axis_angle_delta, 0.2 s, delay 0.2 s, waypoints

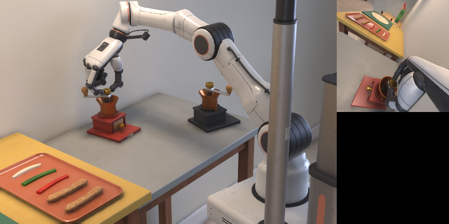R 722 188 145, -1 0 -100, -5 100 0, 13, tips 24 41 154, 25 89 156, 9 61 104, -14 58 92, -31 56 84. Camera -890 1081 866, 74 -54 -40, -59 -80 -3

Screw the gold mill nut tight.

position: 0.0 -0.1 0.2; rotation: 0.00 -0.03 -1.00 7.5; gripper: 0.0; thumb: 0.1 0.9 -0.3; index: 0.1 -0.6 -0.2; middle: 0.0 0.0 -0.5; ring: 0.0 0.0 -0.4; little: 0.1 0.1 -0.4
